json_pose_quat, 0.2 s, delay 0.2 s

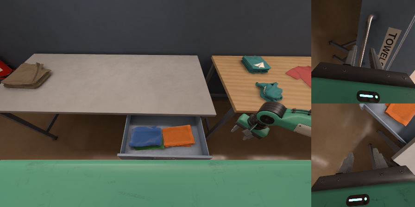R 351 -441 950, -1 0 -100, 70 71 -1, 50. L 216 -54 696, 86 -1 -50, 50 0 86, 32. Base. Head 0 54. Camera 125 -3 1541, 58 0 -81, 0 -100 0
{"right": {"position": [0.351, -0.441, 0.950], "rotation": [0.002, -0.380, -0.925, 0.003], "gripper": 0.050}, "left": {"position": [0.216, -0.054, 0.696], "rotation": [0.353, 0.616, 0.611, 0.351], "gripper": 0.032}, "base": [0.000, 0.000, 0.000], "head": [0.000, 0.948]}

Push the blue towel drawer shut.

{"left": {"position": [0.239, -0.054, 0.683], "rotation": [0.353, 0.616, 0.610, 0.350]}}
